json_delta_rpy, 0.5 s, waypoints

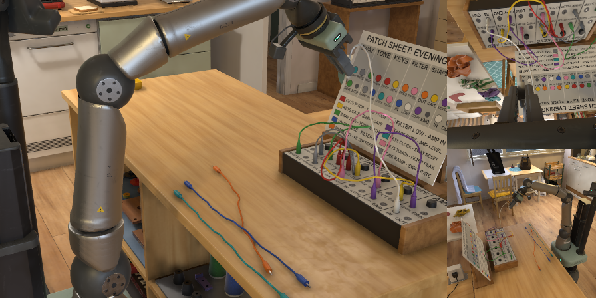R 549 -77 360, 67 -1 -75, 1 100 0, 10. Base. Camera -234 -982 677, 45 80 -39, 87 -49 0

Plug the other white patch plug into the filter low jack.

{"arm": {"position": {"x": 7.9, "y": 99.9, "z": -62.5}, "rotation": {"roll": -0.2, "pitch": -2.2, "yaw": -0.2}, "grip": 0.00}}
